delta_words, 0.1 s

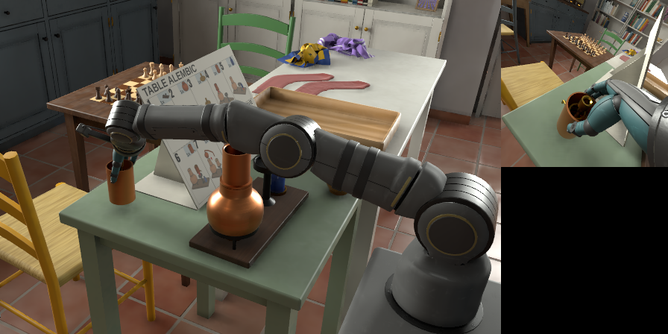R -261 544 949, -34 94 7, 20 0 98, 50, tips 13 10 105, 20 73 106, 5 73 105. Base. Camera 645, 2 48 88, 100 -4 0

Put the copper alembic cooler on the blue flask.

R right 15 up 63 near 8 cw 6 close 15t501518497i499492500m500491499 B500500500
